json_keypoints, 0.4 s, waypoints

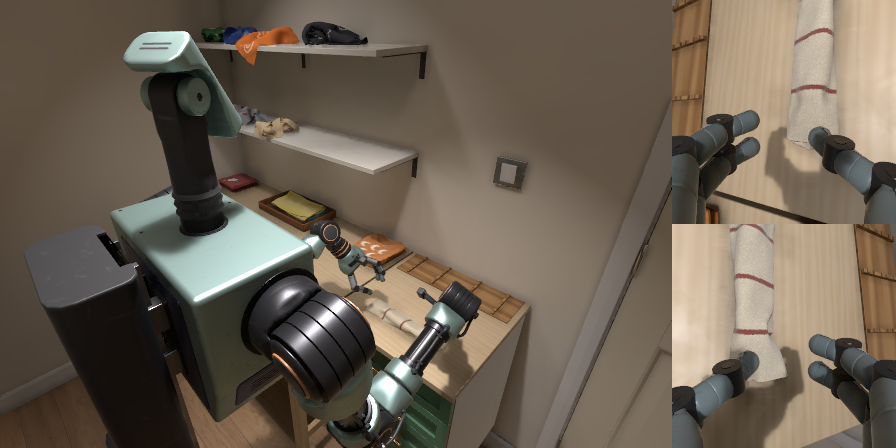R 576 -107 102, 43 44 -79, 87 0 48, 37, tips 0 -28 146, 12 27 147, -12 26 147. L 575 117 102, 43 -43 -79, -88 0 -48, 37, tips 0 28 146, 12 -27 147, -12 -26 147. Base. Camera -127 -490 816, 59 65 -48, 73 -68 -3
{"right": {"points": [523.6, -159.6, 196.0, 550.7, -106.7, 88.0, 600.7, -106.5, 115.7], "thumb": [0.0, -27.8, 145.7], "index": [11.5, 26.8, 147.0], "middle": [-11.5, 26.2, 147.0]}, "left": {"points": [522.8, 169.0, 196.4, 550.1, 116.9, 88.0, 599.9, 116.8, 115.5], "thumb": [0.0, 27.6, 146.0], "index": [11.5, -26.5, 147.0], "middle": [-11.5, -26.2, 147.1]}, "base": [0.0, 0.0, 0.000]}

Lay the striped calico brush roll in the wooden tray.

{"right": {"points": [526.7, -154.4, 197.5, 548.6, -101.1, 87.8, 603.7, -101.0, 116.4], "thumb": [0.0, -30.8, 145.7], "index": [11.5, 29.8, 147.0], "middle": [-11.5, 30.2, 147.0]}, "left": {"points": [526.4, 167.0, 197.0, 548.7, 114.3, 87.1, 603.3, 114.4, 115.3], "thumb": [0.0, 30.6, 146.0], "index": [11.5, -29.5, 147.0], "middle": [-11.5, -29.2, 147.1]}, "base": [0.0, 0.4, 0.000]}
